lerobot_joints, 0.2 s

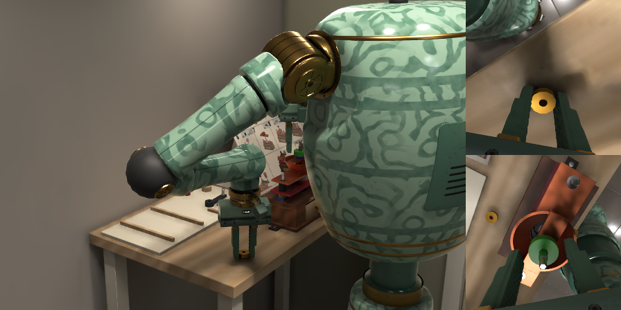R joints 64 16 -72 111 115 -136 -15, 366 -22 183, 2 0 -100, -45 -89 -1, 46. L joints 27 57 -72 130 67 -99 80, 236 226 16, 0 1 -100, 38 92 1, 24. Torso joints 395. Base. Camera -888 939 697, 81 -49 -32, -52 -85 0
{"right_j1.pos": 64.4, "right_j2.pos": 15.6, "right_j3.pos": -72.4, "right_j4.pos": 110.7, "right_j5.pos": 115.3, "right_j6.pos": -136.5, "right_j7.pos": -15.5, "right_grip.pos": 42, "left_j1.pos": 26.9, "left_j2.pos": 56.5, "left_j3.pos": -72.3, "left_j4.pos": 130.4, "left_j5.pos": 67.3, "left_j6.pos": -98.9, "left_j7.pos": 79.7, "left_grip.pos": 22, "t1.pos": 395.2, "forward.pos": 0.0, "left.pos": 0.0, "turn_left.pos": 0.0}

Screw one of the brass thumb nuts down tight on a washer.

{"right_j1.pos": 69.2, "right_j2.pos": 17.1, "right_j3.pos": -72.5, "right_j4.pos": 112.3, "right_j5.pos": 120.8, "right_j6.pos": -136.5, "right_j7.pos": -15.2, "right_grip.pos": 42, "left_j1.pos": 27.8, "left_j2.pos": 56.5, "left_j3.pos": -72.1, "left_j4.pos": 131.5, "left_j5.pos": 69.0, "left_j6.pos": -100.8, "left_j7.pos": 81.1, "left_grip.pos": 0, "t1.pos": 395.3, "forward.pos": 0.0, "left.pos": 0.0, "turn_left.pos": 0.0}
